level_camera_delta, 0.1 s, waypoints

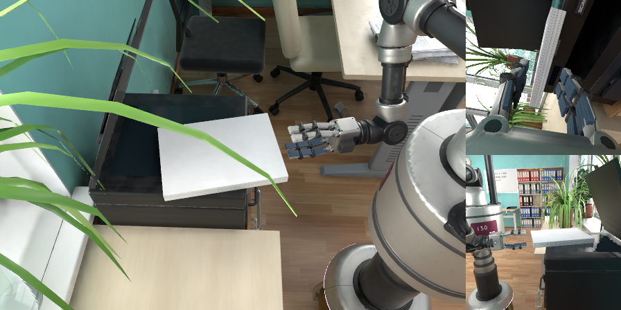R 163 743 601, -98 0 -18, 0 100 0, 55. Camera 1061, 0 80 60, 100 0 0

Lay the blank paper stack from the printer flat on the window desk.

R481500497500500499500
